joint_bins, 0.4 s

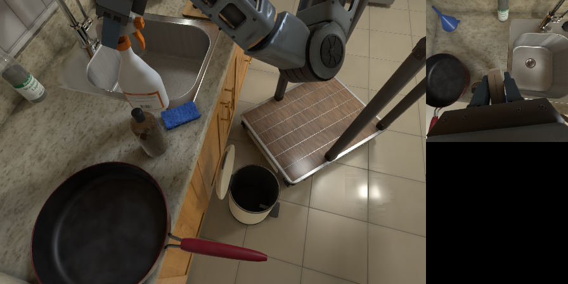R joints -44 60 51 109 120 104 -11, 901 9 1210, 41 -26 -87, -51 -86 2, 32. Torso joints 474. Camera 914 472 1534, -18 -42 -89, -87 49 -5

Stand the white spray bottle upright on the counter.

147 149 142 68 123 90 156 4 127
